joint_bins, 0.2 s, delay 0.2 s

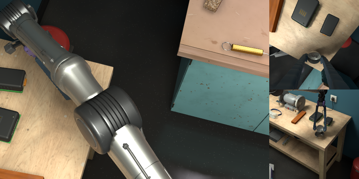R joints -6 73 36 -16 79 -60, 962 -22 95, -11 -29 -95, 94 -35 0, 81. Torso joints 329. Camera 265 291 1512, 34 -31 -89, -53 -85 10

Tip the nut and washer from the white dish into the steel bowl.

134 117 150 141 108 122 89 128
